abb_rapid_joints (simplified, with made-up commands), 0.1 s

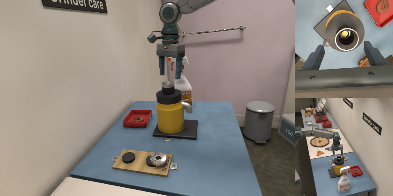R joints 24 25 5 83 -2 67 120, 586 -197 1150, 9 -3 -100, 65 -75 8, 79. Torso joints 568. Base. Camera 633 489 1320, 8 -93 -36, -99 -4 -12
MoveAbsJ [23.8,25.4,4.6,82.9,-1.9,66.6,119.8], v10, fine, tool0;
g_MoveTo 78.6;
Set_torso [568.5];
Set_base [0.0,0.0,0.0];

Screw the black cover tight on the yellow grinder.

MoveAbsJ [23.9,14.4,4.4,96.1,-1.6,55.2,119.8], v600, fine, tool0;
Set_base [0.1,0.0,0.0];
